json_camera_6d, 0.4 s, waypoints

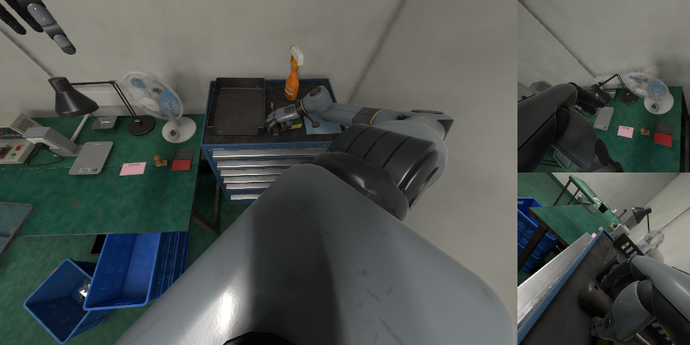R 85 -198 797, -21 36 91, -98 -6 -20, 40, tips 16 24 123, 26 79 124, 6 82 124, -15 76 121. L -340 -231 283, 0 47 88, 73 60 -32, 96, tips 17 13 122, 29 -106 123, 6 -107 125, -18 -107 121. Camera 1592, 0 -47 -88
{"right": {"position": [0.085, -0.198, 0.797], "rotation": [0.016, 0.931, -0.365, -0.978, -0.062, -0.200], "gripper": 0.040, "thumb": [0.016, 0.024, 0.123], "index": [0.026, 0.079, 0.124], "middle": [0.006, 0.082, 0.124], "ring": [-0.015, 0.076, 0.121]}, "left": {"position": [-0.340, -0.231, 0.283], "rotation": [0.684, -0.644, 0.344, 0.730, 0.603, -0.322], "gripper": 0.096, "thumb": [0.017, 0.013, 0.122], "index": [0.029, -0.106, 0.123], "middle": [0.006, -0.107, 0.125], "ring": [-0.018, -0.107, 0.121]}}

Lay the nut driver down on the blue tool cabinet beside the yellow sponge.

{"right": {"position": [0.094, -0.213, 0.755], "rotation": [0.016, 0.931, -0.365, -0.977, -0.062, -0.202], "gripper": 0.052, "thumb": [0.017, 0.011, 0.123], "index": [0.027, 0.083, 0.124], "middle": [0.006, 0.085, 0.124], "ring": [-0.016, 0.082, 0.121]}, "left": {"position": [-0.339, -0.232, 0.283], "rotation": [0.684, -0.644, 0.344, 0.730, 0.603, -0.322], "gripper": 0.096, "thumb": [0.017, 0.013, 0.122], "index": [0.029, -0.106, 0.123], "middle": [0.006, -0.107, 0.125], "ring": [-0.018, -0.107, 0.121]}}
